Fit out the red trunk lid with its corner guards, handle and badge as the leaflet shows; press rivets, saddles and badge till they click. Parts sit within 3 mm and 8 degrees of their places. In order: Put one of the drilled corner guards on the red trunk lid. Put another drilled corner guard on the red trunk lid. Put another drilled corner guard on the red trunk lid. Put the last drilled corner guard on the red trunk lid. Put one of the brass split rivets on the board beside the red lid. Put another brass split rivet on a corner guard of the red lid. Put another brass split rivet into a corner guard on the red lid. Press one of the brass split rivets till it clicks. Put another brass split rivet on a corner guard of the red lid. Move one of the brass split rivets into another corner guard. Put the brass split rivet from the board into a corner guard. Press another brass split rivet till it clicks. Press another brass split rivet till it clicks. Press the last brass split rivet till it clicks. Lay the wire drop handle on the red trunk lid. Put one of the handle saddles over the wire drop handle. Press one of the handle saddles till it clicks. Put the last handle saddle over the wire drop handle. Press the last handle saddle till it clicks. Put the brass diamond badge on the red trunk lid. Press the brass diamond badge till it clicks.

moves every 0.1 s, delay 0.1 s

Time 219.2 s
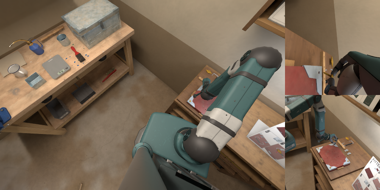C569 R626707348561578513500484599001t517534606i518558608m507543569e593580308

R500503502499494489500
R500503501500497494500
R500501500500499498500
hold
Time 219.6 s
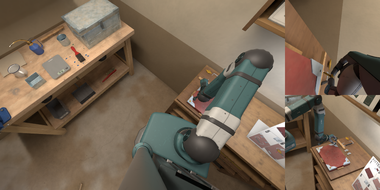C569 R626707349572567518487487598001t517534606i518558608m507543569e593585310

hold
R500502500
R499504500
R498504500
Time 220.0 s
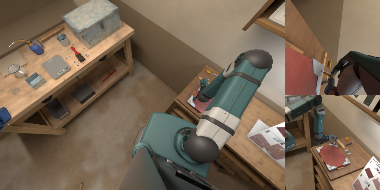C569 R626708349572567518487487598001t517534606i518558608m507543569e594585310

R498503500
R499502500500500500500
R499502500
R498503500
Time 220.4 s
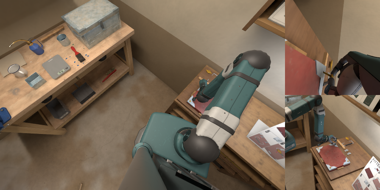C569 R625709349572567518487487598001t517534606i518558608m507543569e593587311

hold
R499501500500500500500
hold
hold
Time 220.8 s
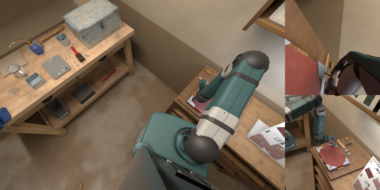C569 R625710349572567519487487598001t517534606i518558608m507543569e593587311

R499500499
R498499499
R497499499
R497499500500499500500
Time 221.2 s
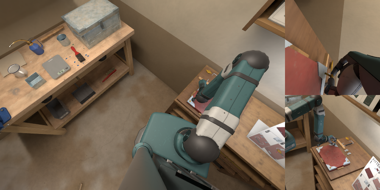C569 R624710349572567519486487598001t517534606i518558608m507543569e593587311

R497500500
R497500499
R497500499
R497500499
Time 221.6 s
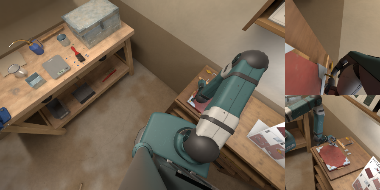C569 R623710349572567519486487598001t517534606i518558608m507543569e593587311

hold
hold
hold
R499500500t500501500
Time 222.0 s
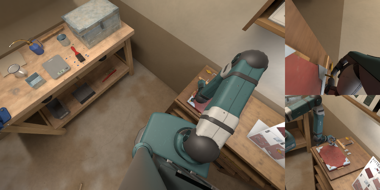C569 R622710349572567519485487598001t517534606i518558608m507543569e592587311

hold
R498501500500499500500
R498501500
hold
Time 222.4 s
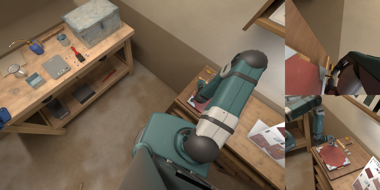C569 R622710349572567520485487598001t517534606i518557608m507543569e592587312

hold
R500501499500500500500
R500502499
R500503500
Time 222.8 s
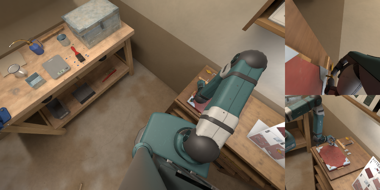C569 R622711348572567520485487598001t517534606i518557608m507543569e592588312

R500503500
hold
hold
hold
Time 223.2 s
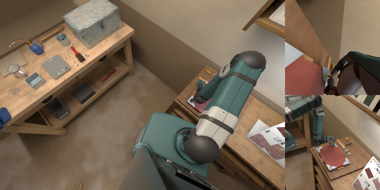C569 R622711348572567520485487598001t517534606i518557608m507543569e592588312

hold
Rt500500499i500499500
Rt500498500i500502500
Rt500495501i499505500
Rt500492502i499509500m500500501
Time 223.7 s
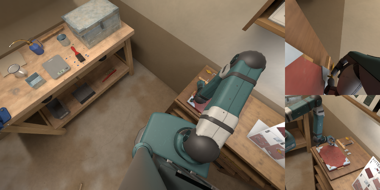C569 R622711348572567520485487598003t517533606i518558608m507543569e592588312

Rt500495500m500500502
Rm500500504
Rm500500504
R500496500500500501500
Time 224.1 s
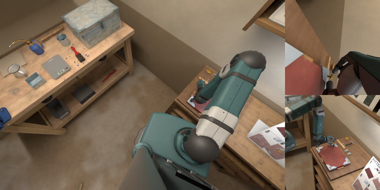C569 R622711348572567520485487598013t517527607i517566608m507543571e592588312

R500489500500501502500m499500502
R501485500501505509500
R502486499503511518500
R502488498504516525500
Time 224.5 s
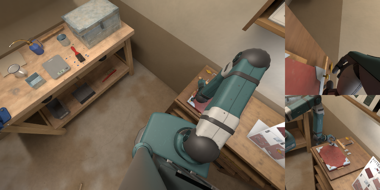C569 R622707348566573517491485598013t517527606i517567608m506543574e592580309

R502489498504519528500
R502490499504522529500
R503490499503523529500
R503491498503524528500
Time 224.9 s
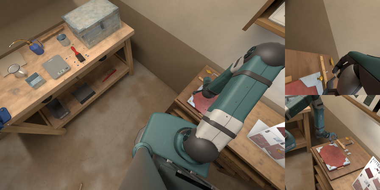C569 R621704347539592508522482596013t517527606i517567608m506543574e591572305

R503491497503526527500
R502493498502521520500
R501496499501510509500
hold
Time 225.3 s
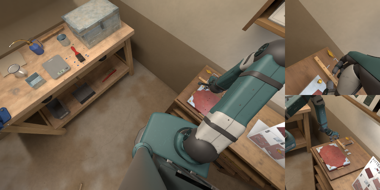C569 R621701347505600504558494581013t517527606i517567608m506543574e591565300

hold
hold
R500500500500500500500t500500501i500501502m500500501
Rt501494509i499509511m500501512
Rt500480517i500522517m499512533
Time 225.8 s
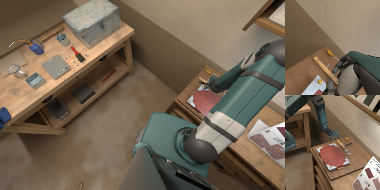C569 R621700346503600504560495580014t517527607i517568609m506543575e591565300

Rt500469516i503533513m499542547
Rt500469508i506526505m501555538
Rt498479501i505516500m500546518
Ri504506499m502526502
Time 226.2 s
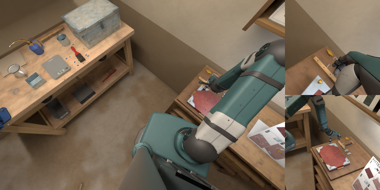C569 R621700346503600504560495580085t518495624i521602625m505587625e591565300

Rt498496499m501513500
Rm501507500
Ri501500500m500504500
hold
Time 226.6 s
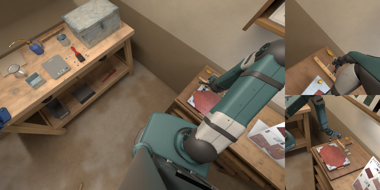C569 R621700346503600504560495580096t516488623i524605625m506606625e591565300

Rt500511501i500488501m500489500
R501501501i500488501m500488500
R501501502t500514501i500488500m500488500
Rt499512500i500490500m500488500
R500501501t500512500i500489500m500488500
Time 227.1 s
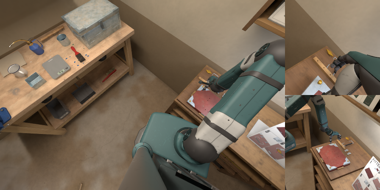C569 R621701347503600504560495580076t516501625i524592626m506594625e591565300

R501501501t500512500i500489500m500488500
R501501502t500511500i500489500m500488500
Rt500510500i500488500m500488500
R500500501t500509500i500488500m500488500
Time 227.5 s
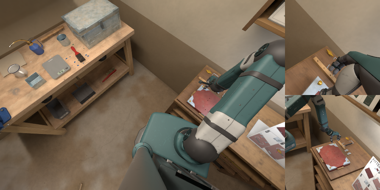C569 R621701347503600504560495580048t515515625i524578626m506578626e591565301

R501500501t500509500i500487500m500488500
R501501502t500510500i500494500m500492500
Rt500510500i500494500m500494500
R500501502t500501499i500497499m500498499
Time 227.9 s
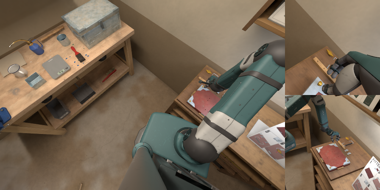C569 R621702348503600504560495580022t515528625i524565626m506565626e591566301

Rt500502499i500495499m500496499
R501500501i500498500m500499500
R501500501t500505500i500498500m500498500
R501501501t500504500
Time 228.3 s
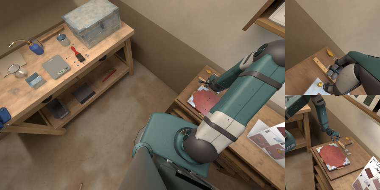C569 R622702349503600504560495580017t515530624i524561625m506562625e591566301

R500501502t500502500i500501500m501500500
R500501502m500501500
hold
R501501501
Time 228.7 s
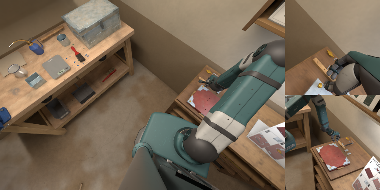C569 R622702349503600505560495580015t515532624i524562625m506562625e591567301

hold
R500500500
hold
hold
R499506503499499500500
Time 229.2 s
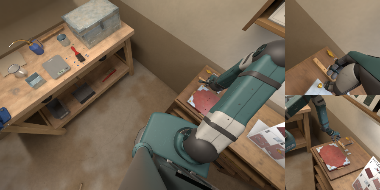C569 R622702349503600505560495580015t515532624i524562625m506563625e591567302

R498512505
R498514504500499500500
R499511501
R500511499t500499501
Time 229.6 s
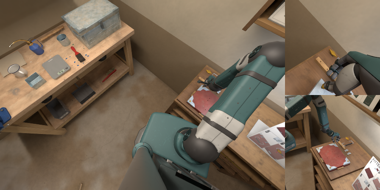C569 R621707351503600504559495581014t515533623i524562625m506563625e592571304

R501513500
R501511501t499498501
R500508499t499498501
hold
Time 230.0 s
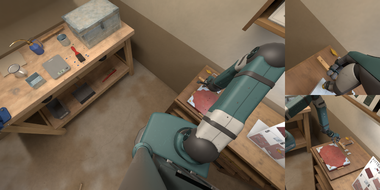C569 R622708351503600504559495581014t515533624i524562625m506563625e593572305

hold
R502495499t500497501
R505484496500501500500t499496501
R516479485501505499500t500498500
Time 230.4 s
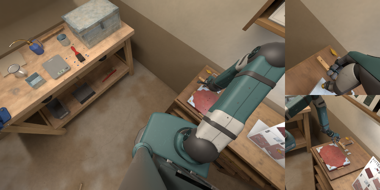C569 R622705350503600503559496581016t515531625i524562625m506563625e592569302

R526482471501508499500t500501500
R537489461500512500500
R544496456499514500500
R546499453499514500500
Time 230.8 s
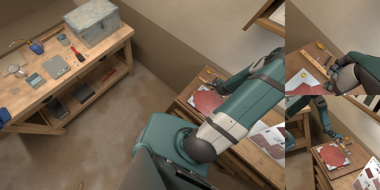C569 R634700338503600504569495572016t515531625i524562625m506563625e596565296

R547500450500515500500
R548500450500515500500
R547500451499514500500
R543501454499512499500
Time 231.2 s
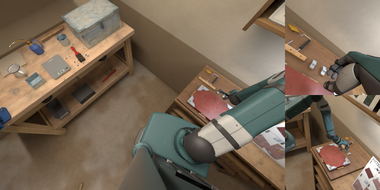C569 R656700316504600503585496553015t515532625i524562625m506563625e609565281

R538503459500511499500
R532505466500509500500
R526505472500507500500
R515503483500504499500
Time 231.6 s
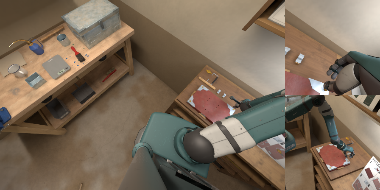C569 R670702302504600502591495541015t515532625i524562625m506563625e615568273

R505501493
hold
hold
hold
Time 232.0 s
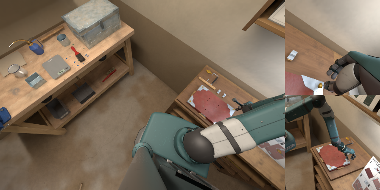C569 R671702300505600502592495540015t515532625i524562625m506563625e616568272

hold
R501506503
R502512505500499501500
R501514504
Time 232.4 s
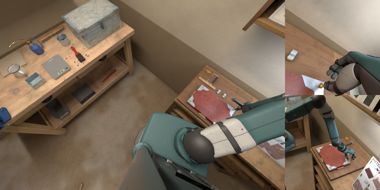C569 R671705301505600502591495540015t515532625i524562625m506563625e617571273

R500512501
R499511500
R500514500t500499500
R501512500
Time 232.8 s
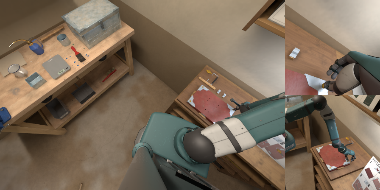C569 R672708302504600502591495540015t515532624i524562625m506563625e619574274

hold
Rt501498500
Rt501498501
R500506500
R499495499t501498501
R496483495500500499500
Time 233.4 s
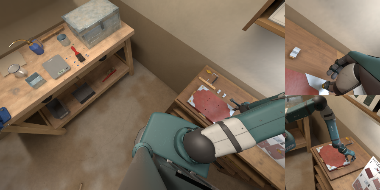C569 R671707301504600502591496541016t515531624i524562625m506563625e618573274

R485478483500502499500t500499500
R471482469500504500500t500501500
R461490459500506500500
R457497454500507500500
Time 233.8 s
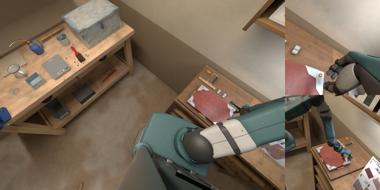C569 R661700290505600502593495536016t516531624i524562625m506563625e614563268

R458501455500507500500
R462503459500507500500
R468505465500506500500
R475506472499505501500
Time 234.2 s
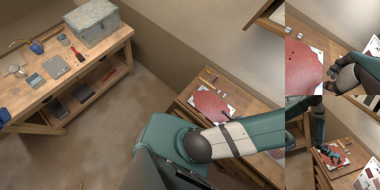C569 R644701273506600502596494526015t516532624i524562625m506563625e616562261

R486505484499503501500
hold
hold
hold
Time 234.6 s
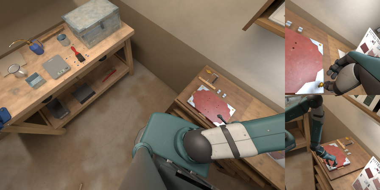C569 R641702269505600501597495524015t516532624i524562625m506563625e617563259

hold
R500500499
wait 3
R503505502
R504509505
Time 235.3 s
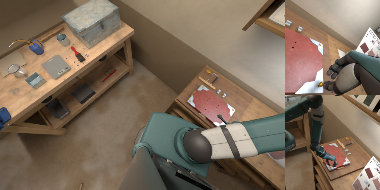C569 R641702269505600501597495524015t516532624i524562625m506563625e617563259

R503510504
R501509502500500500500
R499507501
R499507501t499500500
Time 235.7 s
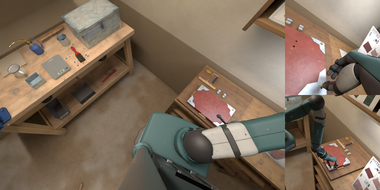C569 R642706270504600501597495524016t515531624i524562625m506563625e619567261

R500511501
R500513500
R501510500500500499500
hold
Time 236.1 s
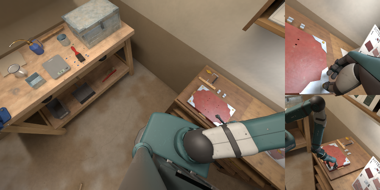C569 R641708270504600501597496524016t515531624i524562625m506563625e621569261

hold
R500496501
R498484501500499499500
R490475501
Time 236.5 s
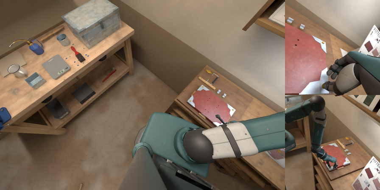C569 R641706270505600501597495524016t515531624i524562625m506563625e618566260

R483474501500498500500
R487484501
hold
hold
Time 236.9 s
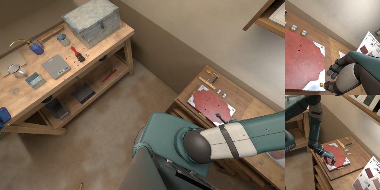C569 R636698270505600501596495526016t515532624i524562625m506563625e614559260

hold
R507498527501493498500
R514497555501486496500
R516497568502484495500
